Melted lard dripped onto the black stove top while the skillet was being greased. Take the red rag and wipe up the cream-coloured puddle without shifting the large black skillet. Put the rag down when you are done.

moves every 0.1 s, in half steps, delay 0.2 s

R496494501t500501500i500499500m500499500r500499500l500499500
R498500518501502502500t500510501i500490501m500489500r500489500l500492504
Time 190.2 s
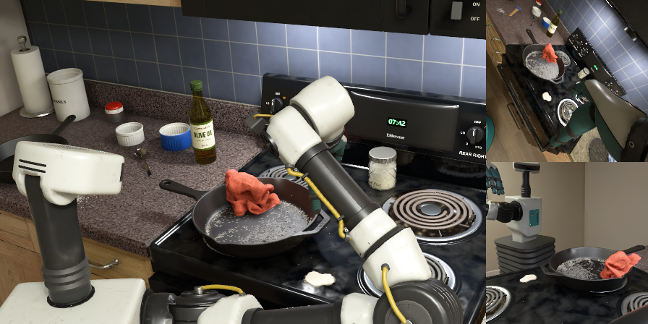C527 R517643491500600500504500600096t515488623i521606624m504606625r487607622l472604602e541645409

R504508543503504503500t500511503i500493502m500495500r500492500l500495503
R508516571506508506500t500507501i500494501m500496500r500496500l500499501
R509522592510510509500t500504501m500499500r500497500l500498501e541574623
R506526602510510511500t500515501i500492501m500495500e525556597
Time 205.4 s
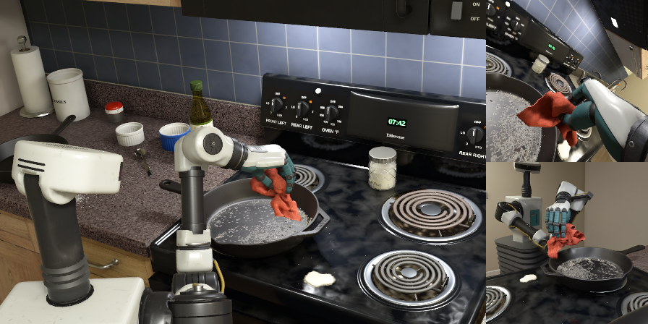C527 R505681560534593513586463535003t516534625i522551626m504553626r487548622l473549610e456711509

R551514398504496488500
R544542413504492492500
R531570432502490499500
R515590459498490507500
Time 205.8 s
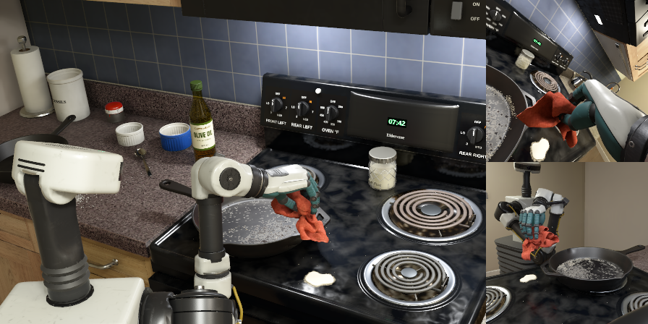C527 R517683540542589517581455537003t516534625i522551626m504553626r487548622l473549610e464722501

R504594480498490513500
R497590491496490514500
R495580491496492512500
R495562493497494510500
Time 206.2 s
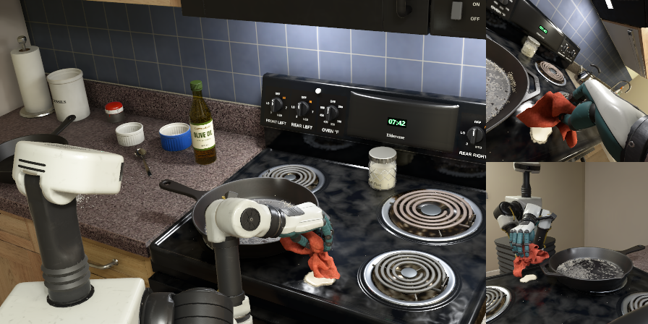C527 R520702533535591520580459543003t516534625i522551626m504553626r487548622l473549610e474738484

R495546493498496507500
R496536495500496506500
R496530495499496504500
R496516495
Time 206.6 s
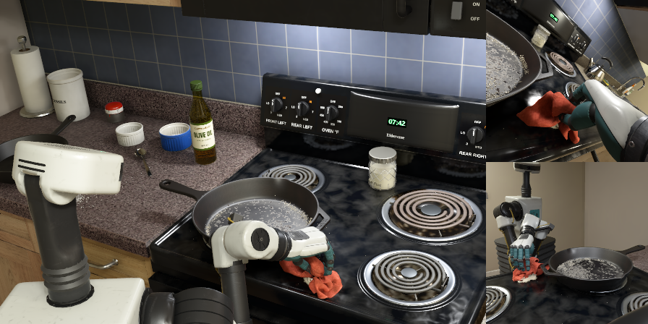C527 R519715531528594520581465548003t516534625i522551626m504553626r487548622l473549610e478744471

R497504497
hold
hold
hold
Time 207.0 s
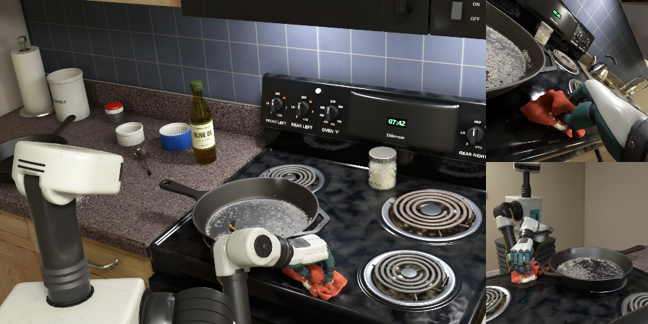C527 R519718531527594520581467549003t516534625i522551626m504553626r487548622l473549610e479746466

hold
hold
hold
hold
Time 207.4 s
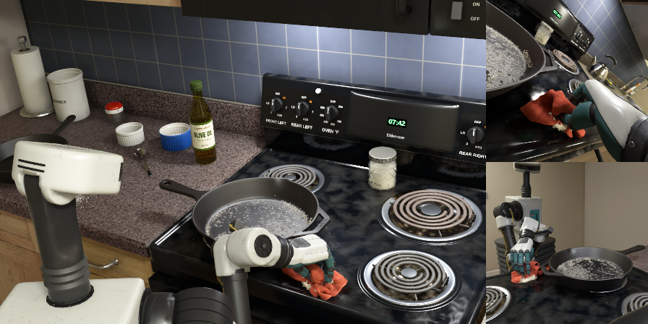C527 R519718531527594520581467549003t516534625i522551626m504553626r487548622l473549610e479746466

hold
hold
hold
hold
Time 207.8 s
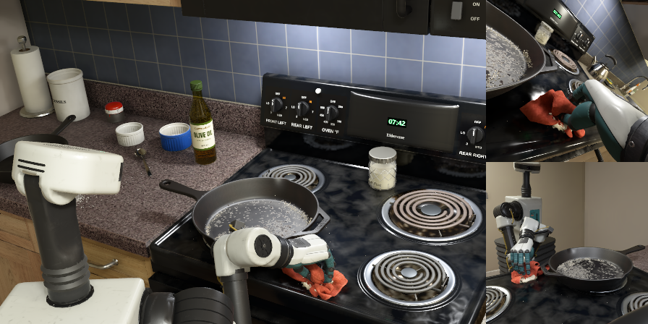C527 R519718531527594520581467549003t516534625i522551626m504553626r487548622l473549610e479746466

hold
hold
hold
hold
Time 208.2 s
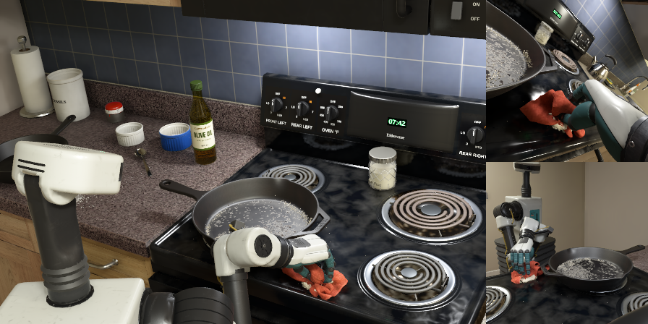C527 R519718531527594520581467549003t516534625i522551626m504553626r487548622l473549610e479746466

hold
hold
hold
hold
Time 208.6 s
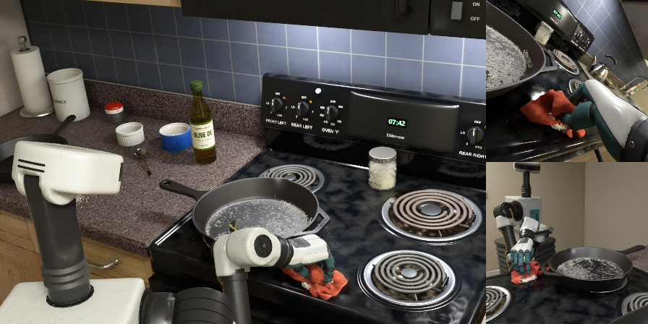C527 R519718531527594520581467549003t516534625i522551626m504553626r487548622l473549610e479746466

hold
hold
hold
hold
